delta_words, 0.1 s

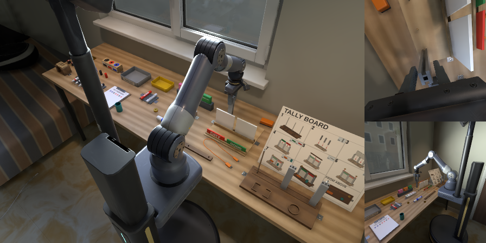R 242 880 1032, 0 100 0, -62 0 -78, 38. Base. Camera 1792, -3 71 71, 100 4 0

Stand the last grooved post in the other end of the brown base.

R right 0 close 38 B500500500
